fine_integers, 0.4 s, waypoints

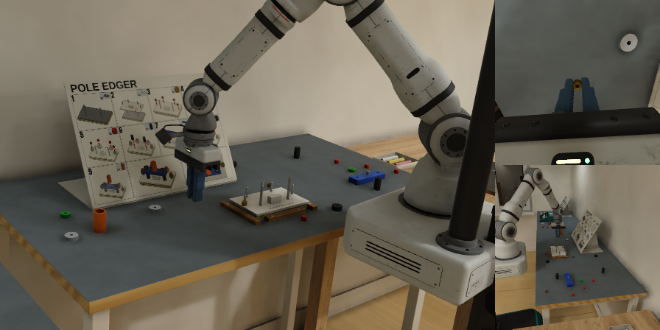R 456 357 66, 0 0 -100, 100 -10 0, 12. Base. Camera -563 1262 614, 65 -68 -33, -70 -71 8
45630,35666,6598,-23256,-21107,-41,1171,0,0,0

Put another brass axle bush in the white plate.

45736,21766,7493,-23287,-21124,1,0,20,1,0
